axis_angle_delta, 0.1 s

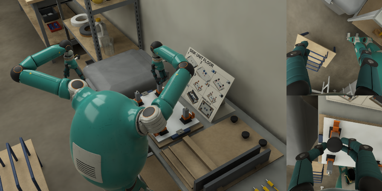R 508 22 1014, 1 1 -100, -29 -96 -1, 33, tips 0 -26 145, 12 24 146, -12 24 147. L 221 454 1075, 0 0 -100, 0 -100 0, 126, tips 0 75 145, 12 -74 147, -12 -74 147. Base. Camera -770 -807 2158, 61 46 -64, 54 -84 -9

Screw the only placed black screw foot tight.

right position: 0.1 0.0 0.0; rotation: 0.00 0.00 -1.00 30.0; gripper: 1.8; thumb: 0.0 1.5 -0.4; index: 0.0 -1.1 -0.3; middle: 0.0 -1.3 -0.3
left position: 0.0 0.0 0.0
base: 0.0 0.0 0.0
